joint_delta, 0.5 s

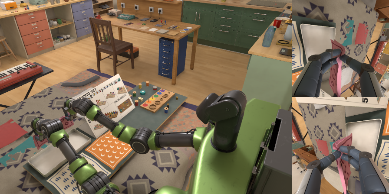R joints -11 61 56 -18 -43 -163, 942 -94 237, 57 -1 -82, -82 2 -57, 0, tips 0 -6 142, 12 6 145, -12 8 145. L joints -10 60 57 -14 -42 -168, 943 100 236, 57 0 -82, 82 -2 57, 0, tips 0 6 141, 12 -6 144, -12 -6 144. Torso joints 362. Base. Camera -5 462 1042, 47 -68 -56, -83 -56 -1

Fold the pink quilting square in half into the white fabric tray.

R502519389318705679500t500517491i500487494m500486494 L502517391348710647500t500486493i500513494m500512494 B500500500
